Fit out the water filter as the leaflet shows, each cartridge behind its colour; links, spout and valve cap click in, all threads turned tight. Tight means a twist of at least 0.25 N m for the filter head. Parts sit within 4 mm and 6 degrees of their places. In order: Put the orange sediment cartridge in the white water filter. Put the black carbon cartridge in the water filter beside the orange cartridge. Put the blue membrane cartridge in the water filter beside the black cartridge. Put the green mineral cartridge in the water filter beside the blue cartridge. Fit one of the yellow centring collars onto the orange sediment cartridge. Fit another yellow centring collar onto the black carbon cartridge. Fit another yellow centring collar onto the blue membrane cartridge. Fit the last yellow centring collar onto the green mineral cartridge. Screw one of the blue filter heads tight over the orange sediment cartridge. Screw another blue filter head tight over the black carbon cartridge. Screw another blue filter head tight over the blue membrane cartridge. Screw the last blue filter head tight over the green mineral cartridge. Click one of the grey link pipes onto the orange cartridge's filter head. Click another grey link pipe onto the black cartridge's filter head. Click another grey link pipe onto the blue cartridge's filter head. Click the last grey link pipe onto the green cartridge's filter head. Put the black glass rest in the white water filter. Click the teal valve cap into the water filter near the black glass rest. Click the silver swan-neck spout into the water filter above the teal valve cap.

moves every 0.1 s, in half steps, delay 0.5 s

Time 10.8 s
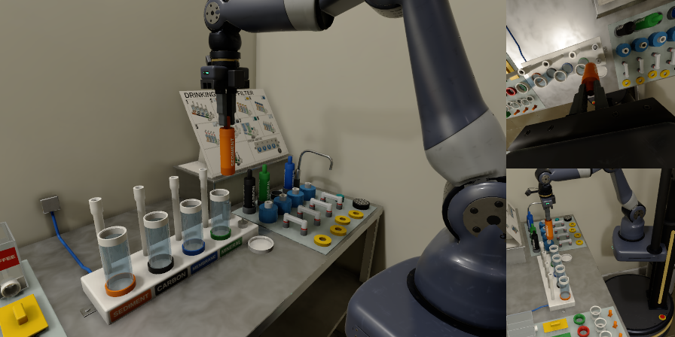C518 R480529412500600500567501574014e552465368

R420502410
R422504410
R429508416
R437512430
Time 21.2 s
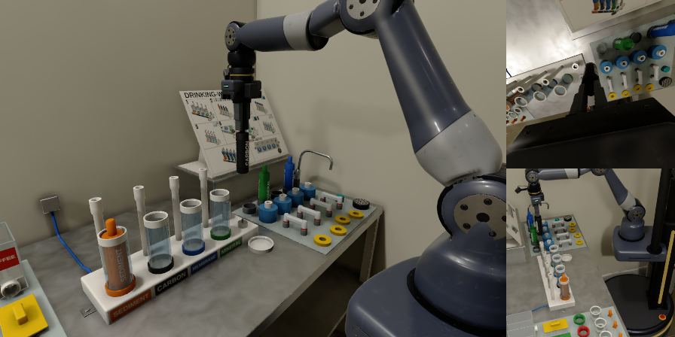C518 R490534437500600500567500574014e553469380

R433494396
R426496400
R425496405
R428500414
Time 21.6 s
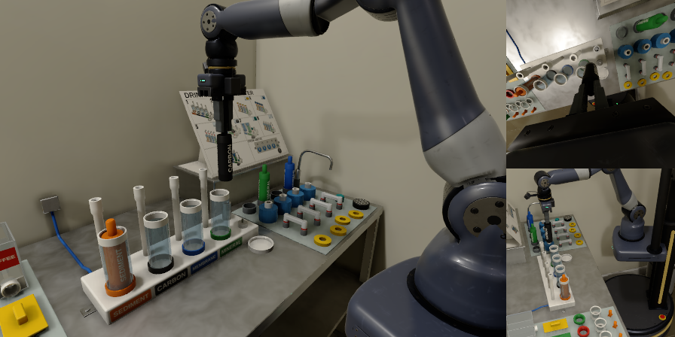C518 R481532415500600500567500574014e552466371

R436506426
R454512448
R471514469
R489508487
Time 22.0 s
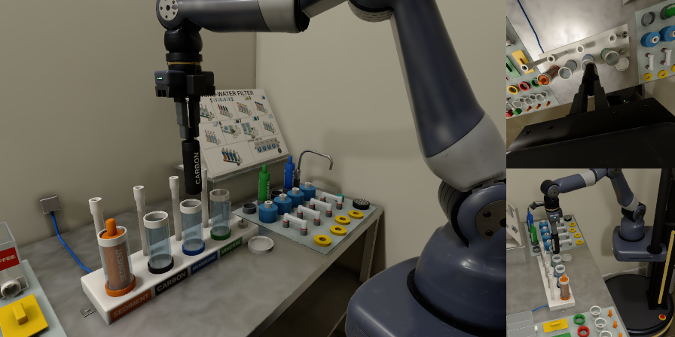C518 R464531392500600500567500574014e545468364

hold
hold
R503498501
hold
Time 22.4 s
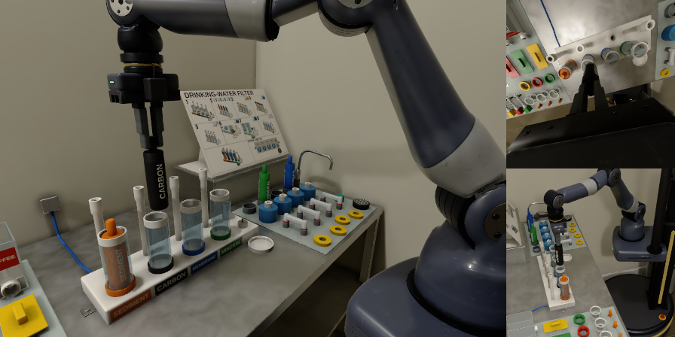C518 R452533378500600500567500574014e535473359

hold
hold
R504498501
hold
R503498501
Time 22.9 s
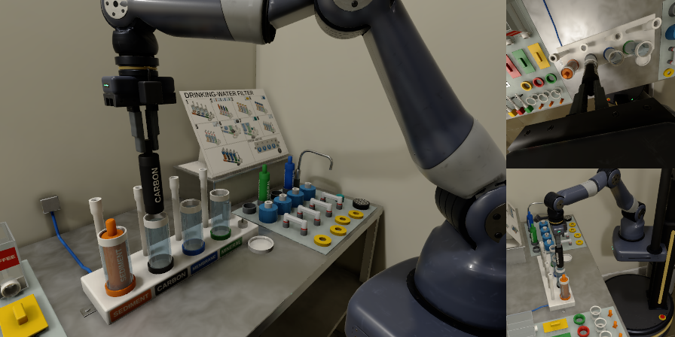C518 R451534377500600499567501574014e534474359

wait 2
R502510499
R504522499
R502532499
R503536501
R503550501
R502562499
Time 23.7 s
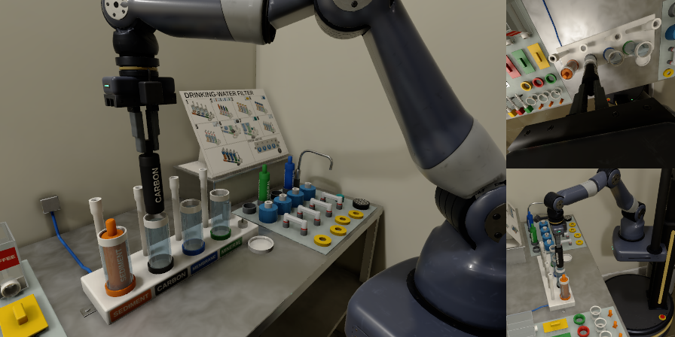C518 R451534377500600499567501574014e534474359

R502570499
R502568499
R504564501
R504560501
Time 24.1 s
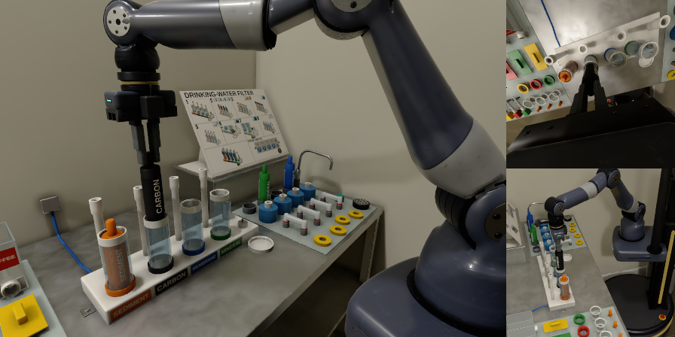C518 R451541377500600499567501574014e533475359

R502546499
R502528499
R502512499
hold
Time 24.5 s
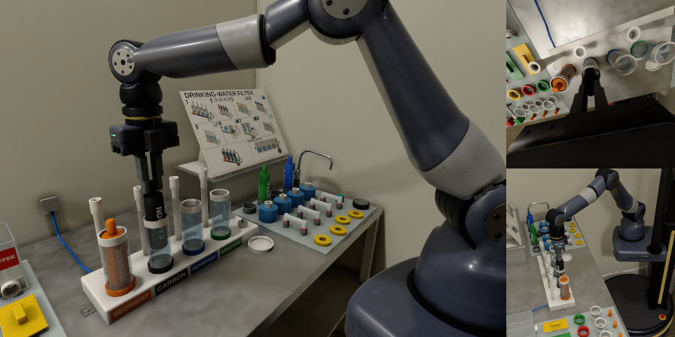C518 R451558377500600499567501574014e530477360

hold
R502500499500500500514
hold
hold
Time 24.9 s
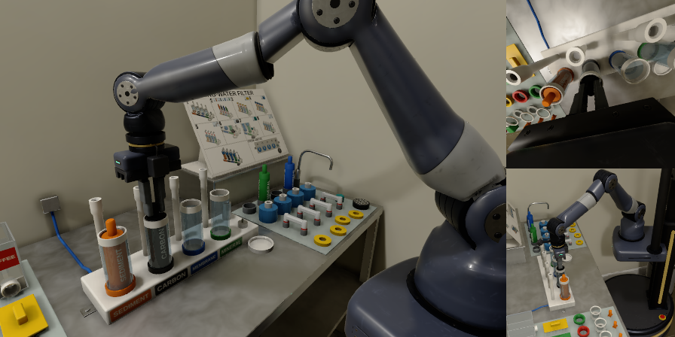C518 R451567377500600499567501574014e528479360

hold
R503488501
R503470501
R506446504
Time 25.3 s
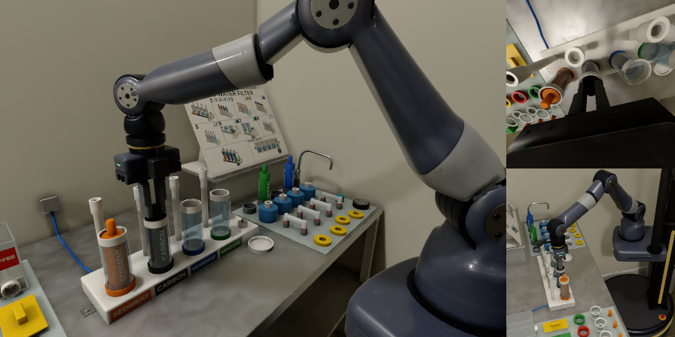C518 R451568377500600499567500574022e528479360

R513422513
R526414536500500500505
R546428565
R560454588
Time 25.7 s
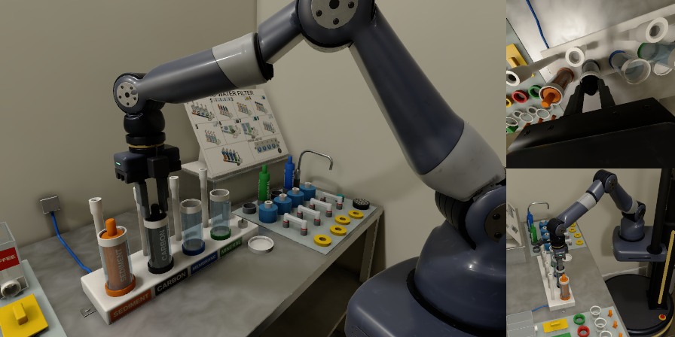C518 R451566377500600499567500574028e528479360

R567482596
R571502601
R570512599
R571514601
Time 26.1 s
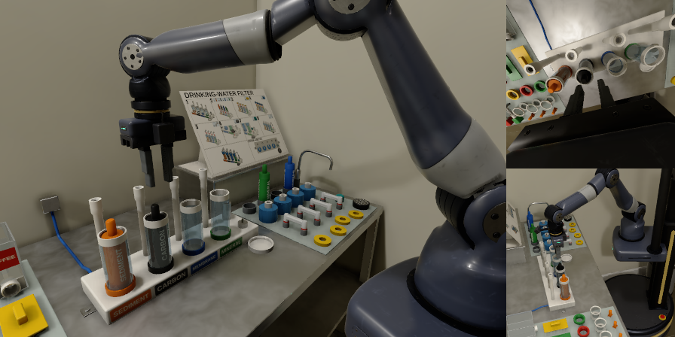C518 R456549385500600499567501574033e536473362

R571514601
R571514601
R571514601
R570514599
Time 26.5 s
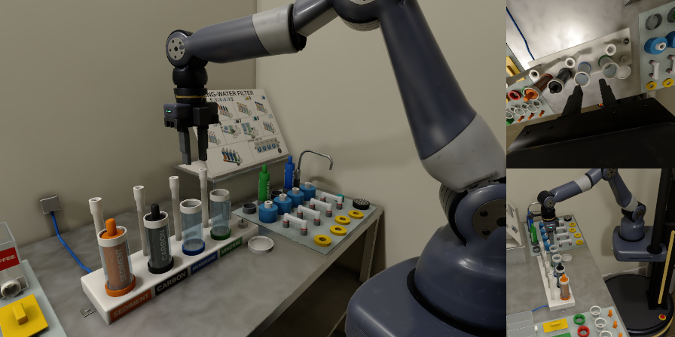C518 R469547404500600499567501574033e543470368

R571514601
R571514601
R571514601
R571514601
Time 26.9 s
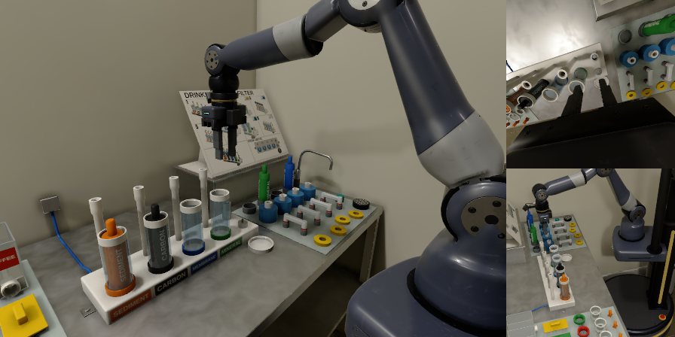C518 R484551427500600499567501574033e549470376

R570514599
R570514599
R570514599
R569516597
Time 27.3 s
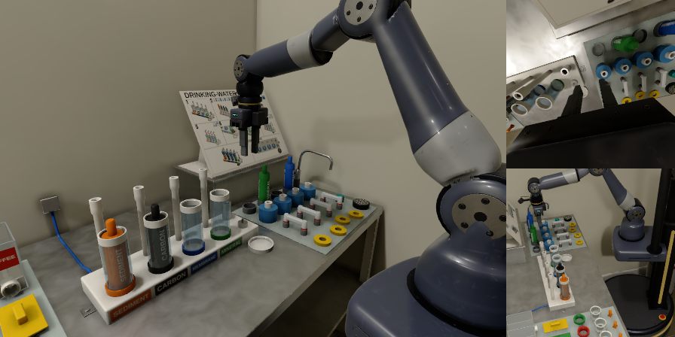C518 R499554449500600499567501574033e553473387

R570516599
R566518594
R561522585
R546522565
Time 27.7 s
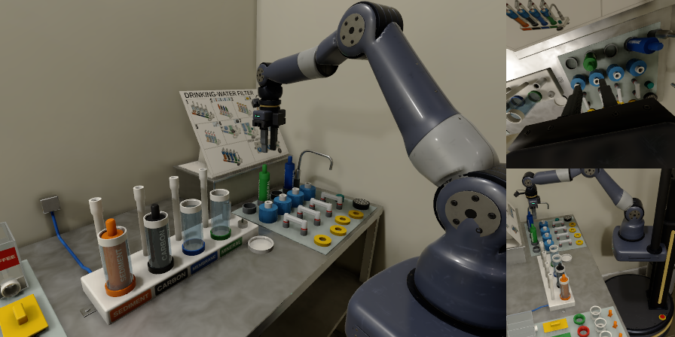C518 R515558472500600499567501574033e557479399

R530522541
R517516520
R506506506
hold
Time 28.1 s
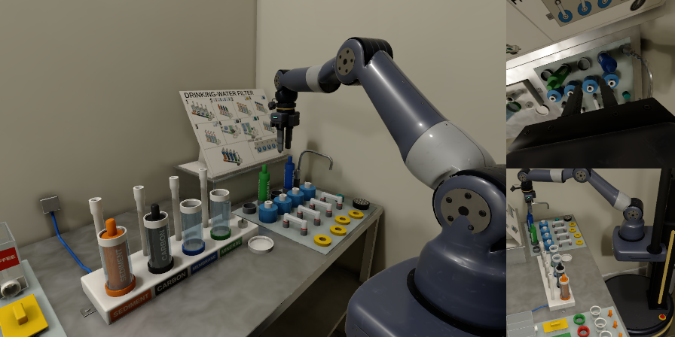C518 R529562493500600499567501574033e561492414

hold
R499498498501500502500
R499500498
R501510497
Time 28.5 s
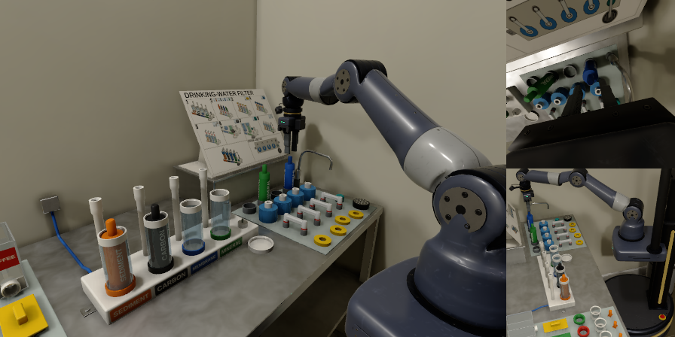C518 R535566501500600500567501574033e564502422

R501522497
R500530500
R500532500
R501528497
R501520497
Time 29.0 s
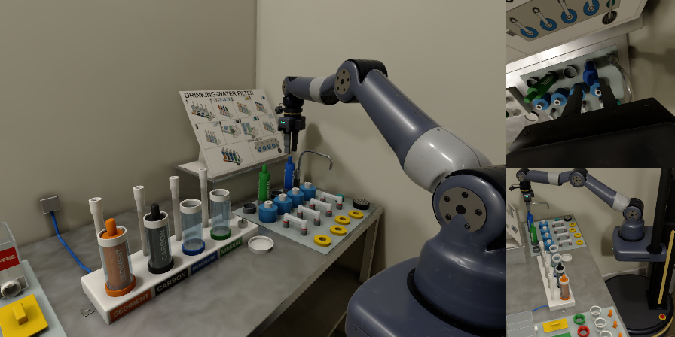C518 R535566501499600500567501574033e564502422

hold
hold
R502498499500500500466
hold
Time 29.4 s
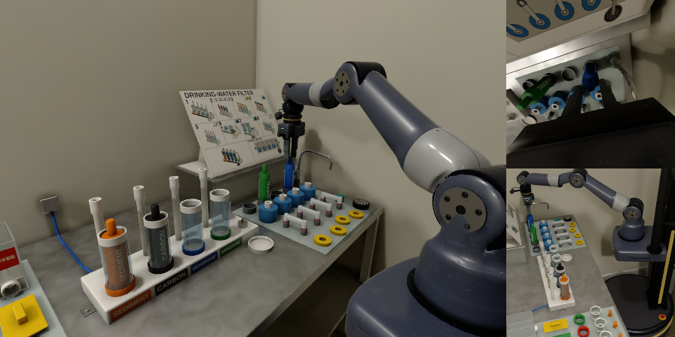C518 R535573502499600500567501574033e563503422

hold
hold
hold
hold
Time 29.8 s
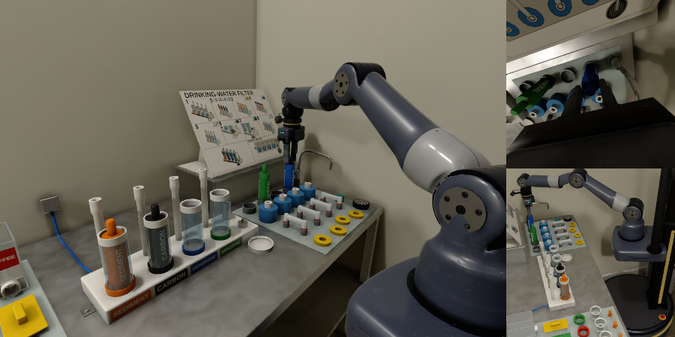C518 R535575501499600500567501574033e563504423

hold
hold
hold
R499498498
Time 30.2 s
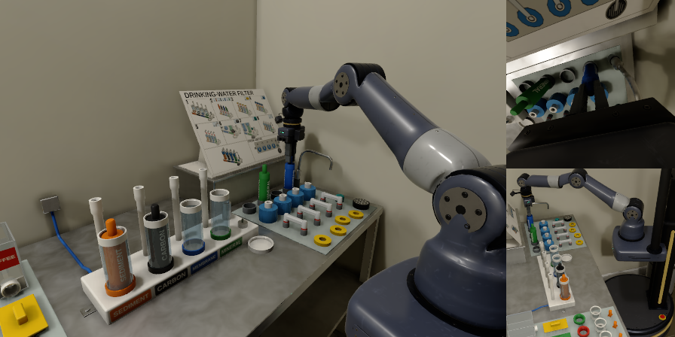C518 R535575502499600500567501574015e563504423

R499498496
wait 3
R501482497
R501462497
R499438492
R496420482
R490410455
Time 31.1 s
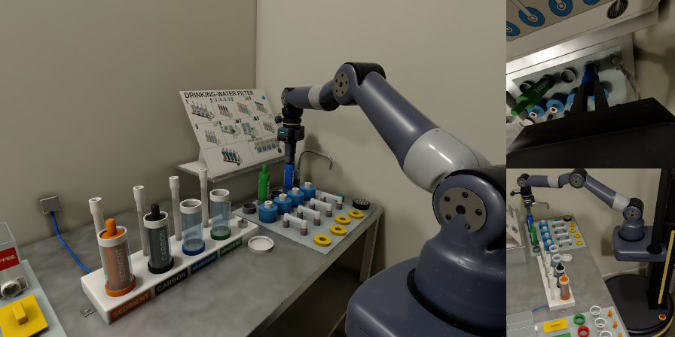C518 R535575501499600500567501574014e563504422

R482414426
R475428403
R472448389
R469466386
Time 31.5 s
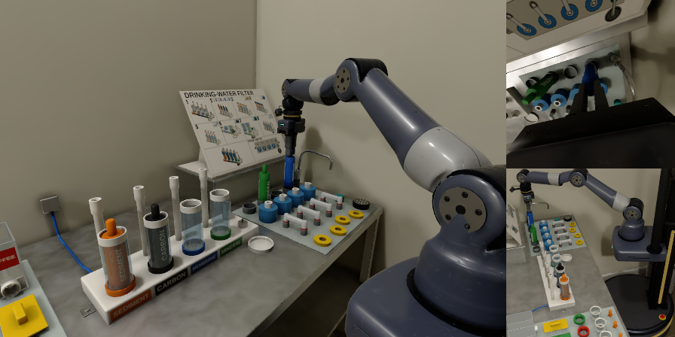C518 R534566500499600500567501574014e564501421

R465472385
R458474383
R457476386
R451476388
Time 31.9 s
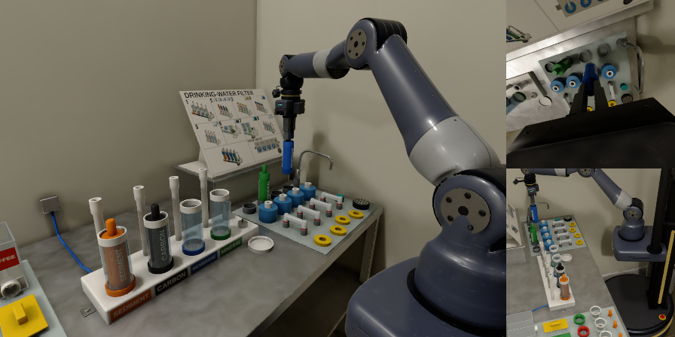C518 R530549483499600500567500574014e564484408

R446476391
R441476395
R433476398
R426476402
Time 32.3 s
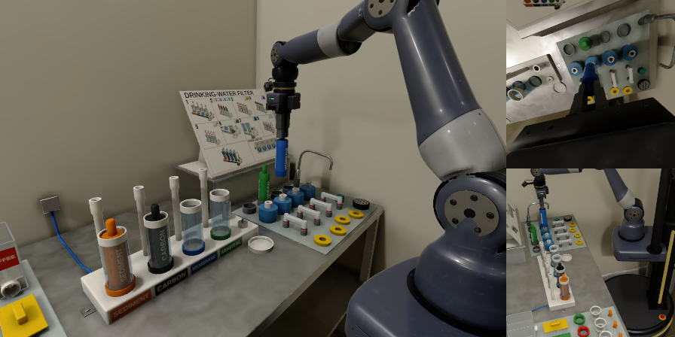C518 R521544457499600500567500574014e565469389

R424476409
R417476413
R412476417
R409480420
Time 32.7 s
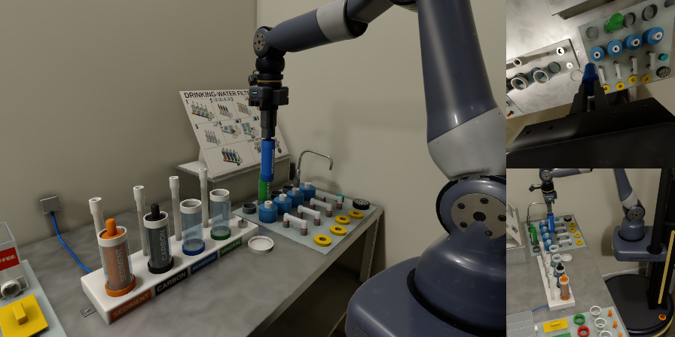C518 R508539433499600500567500574014e565462374

R410482424
R415490433
R425502442
R447514460
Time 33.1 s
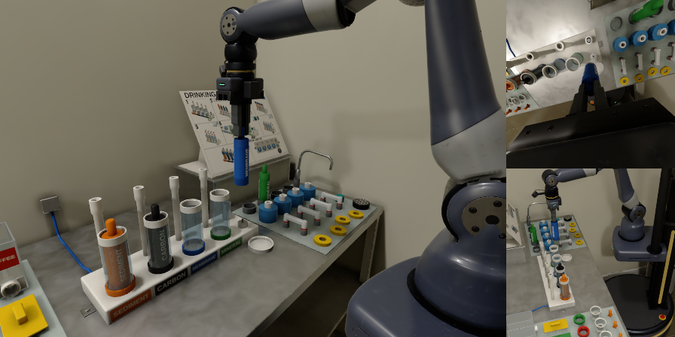C518 R490534413500600500567500574014e561461367

R472520478
R491514492
hold
hold
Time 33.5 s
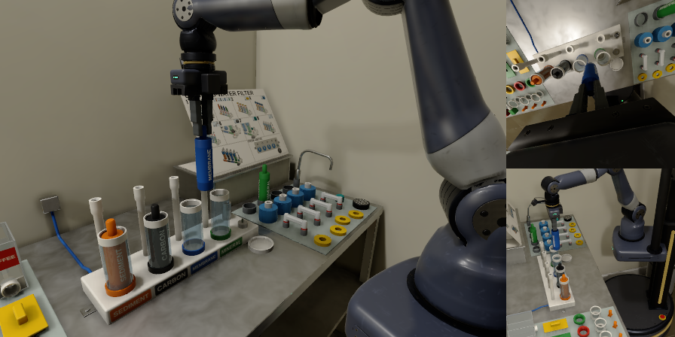C518 R471531397500600500567501574014e550465364

hold
hold
hold
R504498501
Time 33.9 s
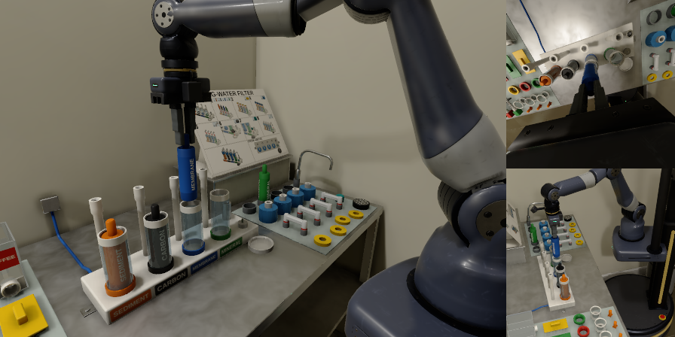C518 R465535393499600499567501574014e544468363

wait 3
R504510501
R504522501
R502530499
R502538499
R502550499
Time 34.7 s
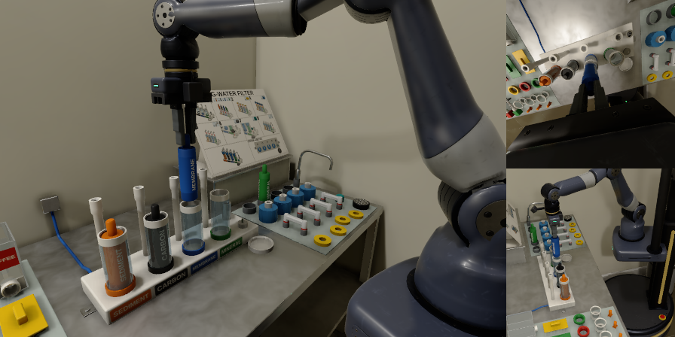C518 R465535393499600499567501574014e544468363

R503562501
R502568499
R502568499
R504564499
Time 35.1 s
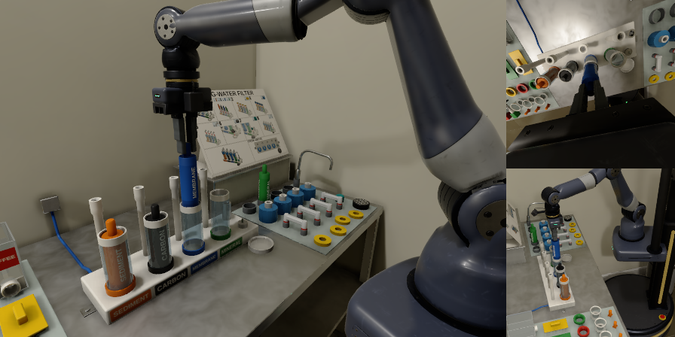C518 R465540393499600499567501574014e544468364

R504558501
R503546501
R502528499
R502512499
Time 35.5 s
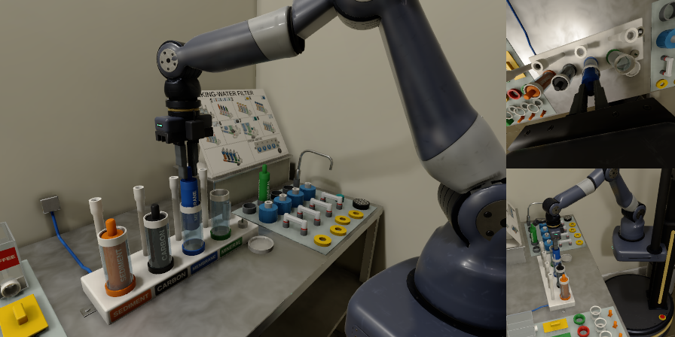C518 R465555393499600499567501574014e541470365

hold
hold
R502500499500500500514
hold
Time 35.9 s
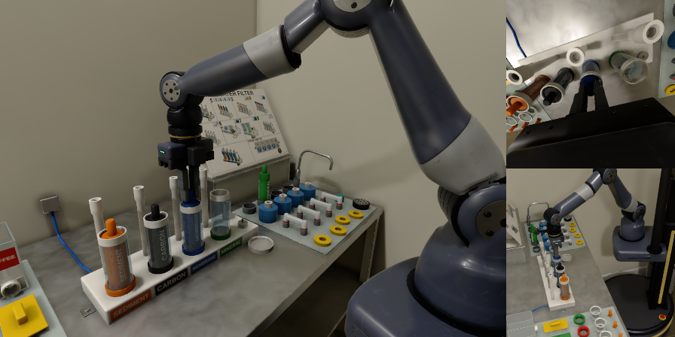C518 R465567393499600499567501574014e538473366

hold
hold
R504488499
R504472499
R504448505
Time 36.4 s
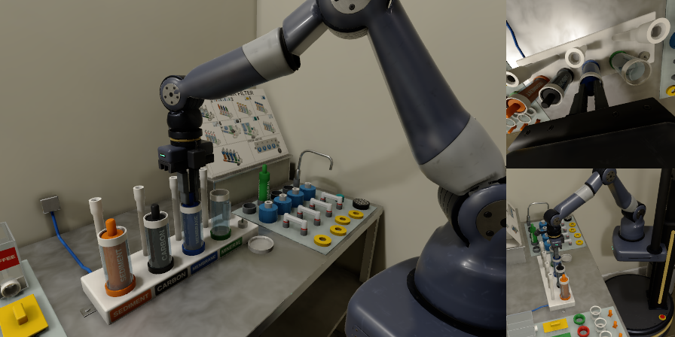C518 R465568393500600499567501574015e537474366

R508424512
R522418535500500500505
R540434565
R552462590
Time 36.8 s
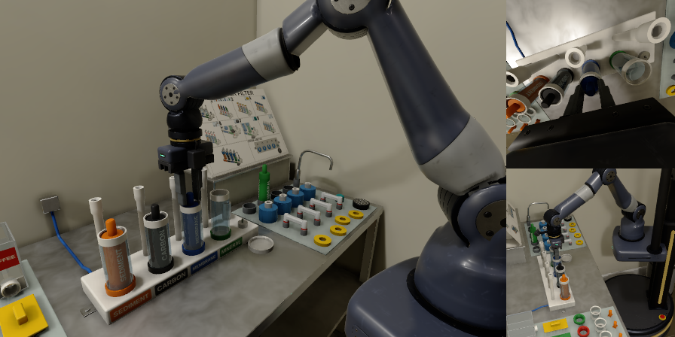C518 R465567393500600499567501574028e537473366

R557490599
R561510602
R561520604
R559522603
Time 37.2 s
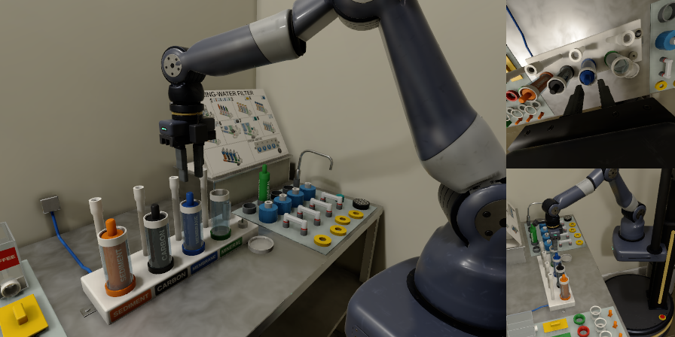C518 R467553397499600499567501574033e542470366

R559524603
R559524603
R560522600
R560522600
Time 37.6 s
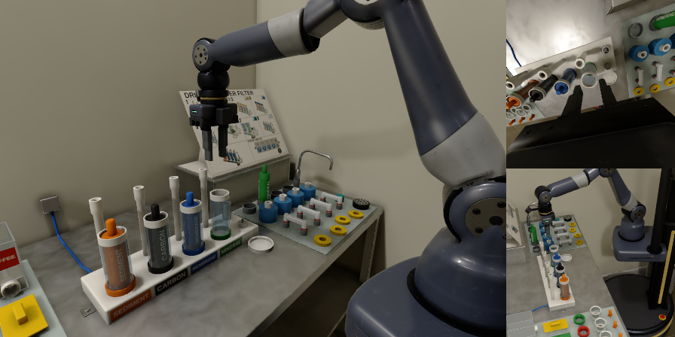C518 R479549418499600499567501574033e548469374

R560526600
R556528595
R549528585
R538526565
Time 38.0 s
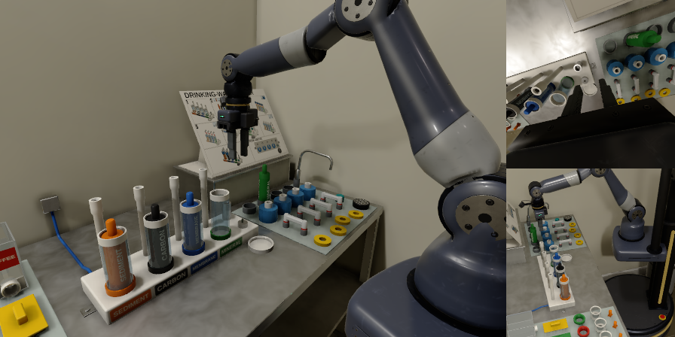C518 R492555441499600499567501574033e550473385

R526524540
R514516518
hold
R502500499
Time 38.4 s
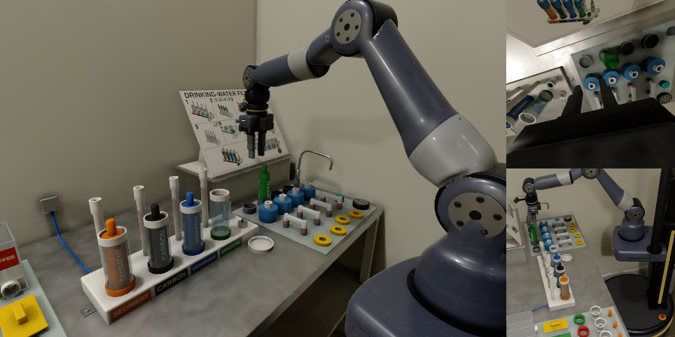C518 R504561463499600499567501574033e553480397

hold
hold
hold
hold
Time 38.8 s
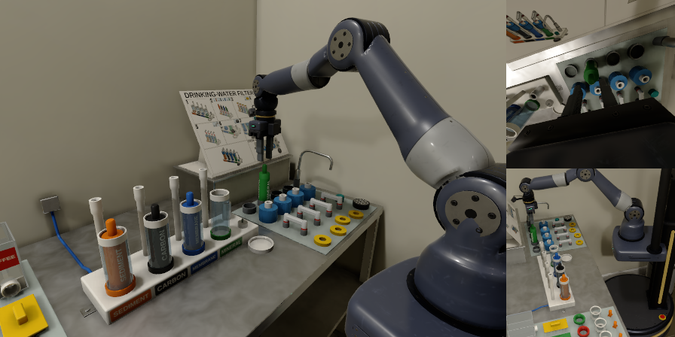C518 R510566473499600499567501574033e554485404

R499498498
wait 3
R501510497
R501522497
R502532499
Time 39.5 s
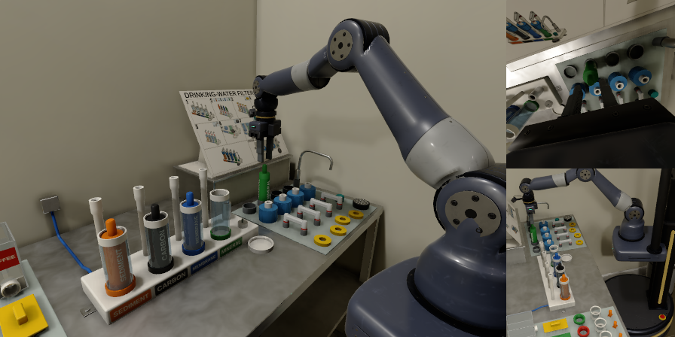C518 R510566473499600500567501574033e554485404

R502534499
R502528499
R501518497
R501508497
R502502499
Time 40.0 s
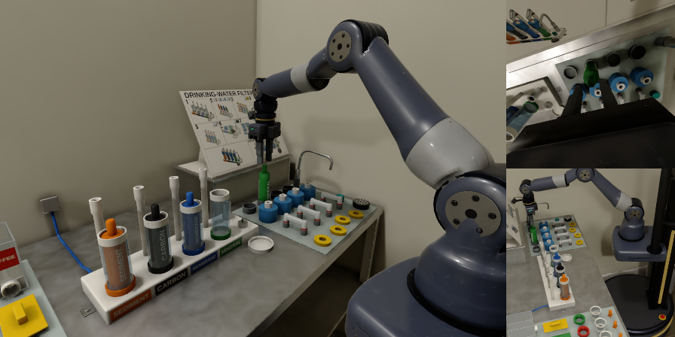C518 R510570473499600500567501574033e553487405

hold
R502498499500500500466
hold
hold
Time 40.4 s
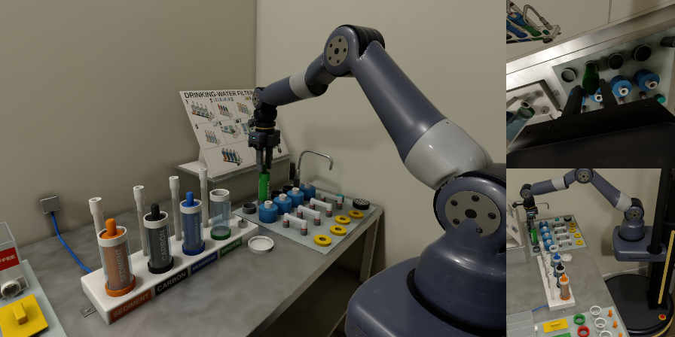C518 R510575473499600500567501574033e552488406

hold
hold
hold
hold
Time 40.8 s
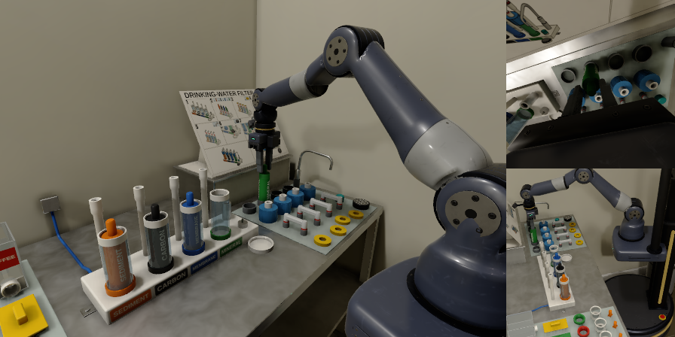C518 R510575473500600500567501574028e552488406

hold
R502484499
R501464497
R499442492
R494428483
R483418461
R471416436
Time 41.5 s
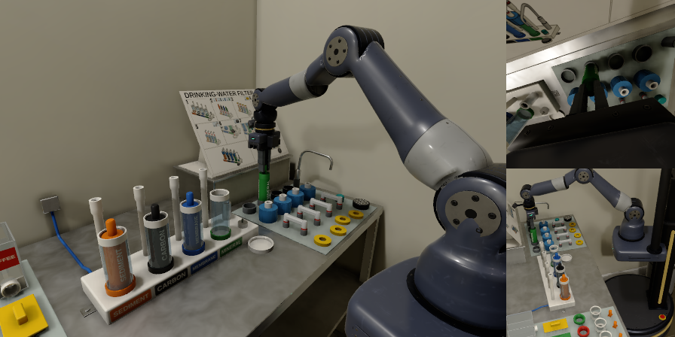C518 R510575473500600500567501574014e552488406

R463426417
R460438410
R458446402
R455452401
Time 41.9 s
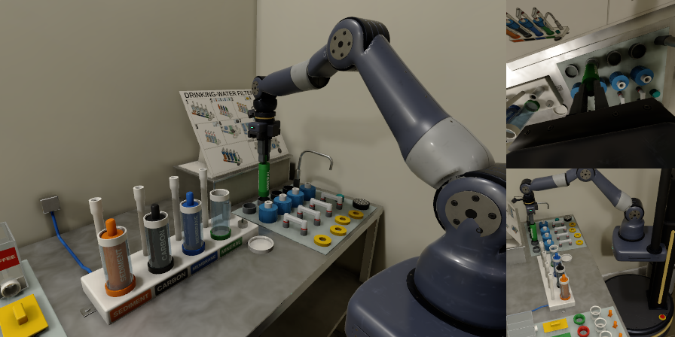C518 R509564472499600500567501574014e554484403

R456454403
R455456401
R455456401
R458460402
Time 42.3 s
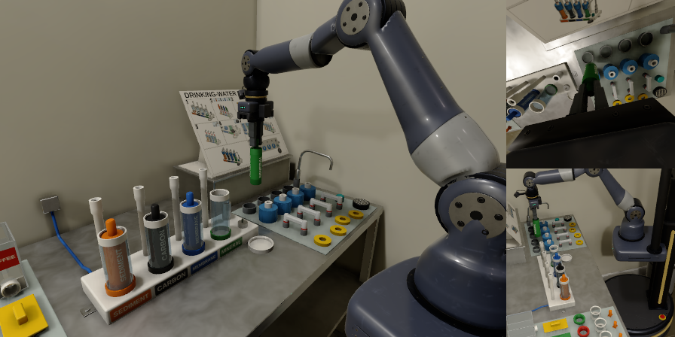C518 R501548455500600500567500574014e554474390

R460470408
R463484419
R476502445
R488512468
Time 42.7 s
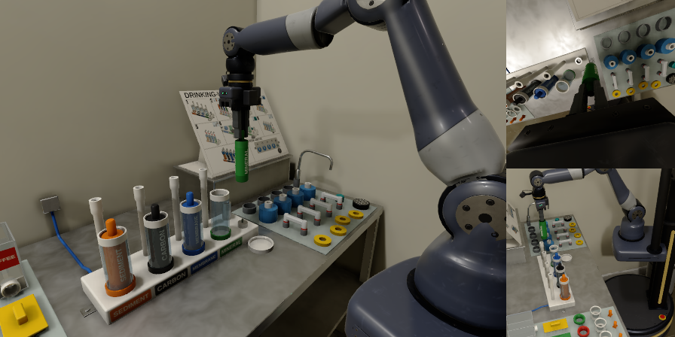C518 R490538433500600500567500574014e554468378

R498510488
hold
R503498501
hold
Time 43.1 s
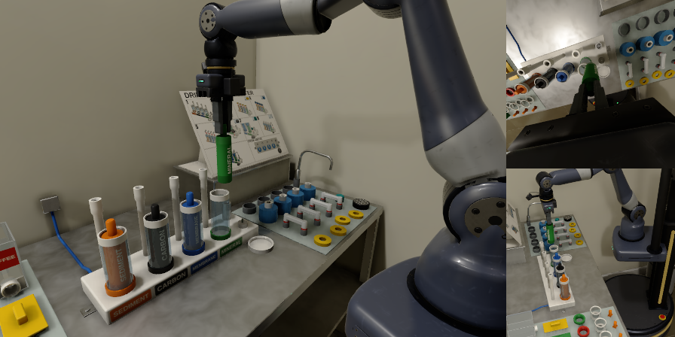C518 R480532411500600500567500574014e552465368

hold
hold
hold
R504498501
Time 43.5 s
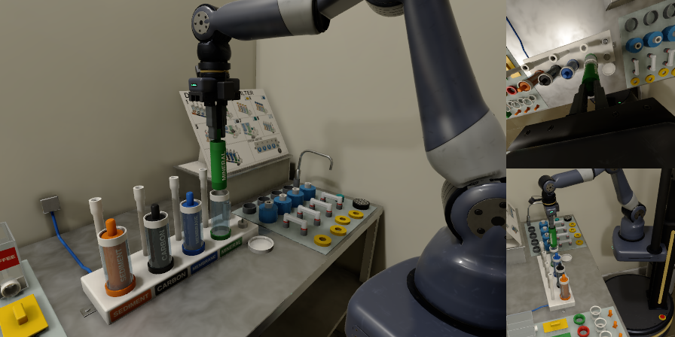C518 R479534409500600499567501574014e552465367

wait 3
R502510499
R502524499
R503532501
R503538501
R504550499
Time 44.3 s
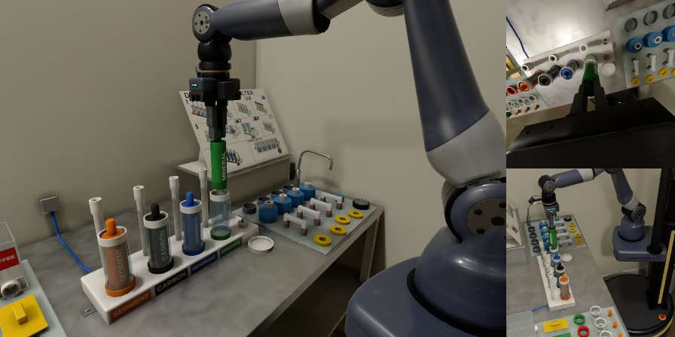C518 R479534409500600499567501574014e552465368

R504562499
R502568499
R503568501
R503564501
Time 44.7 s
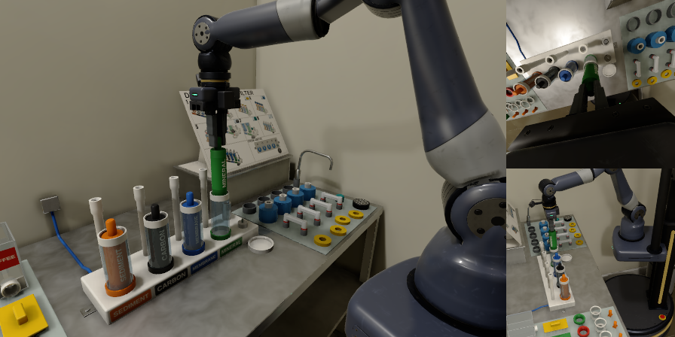C518 R479540409500600499567501574014e552465368

R502560499
R502546499
R504528499
R504512499
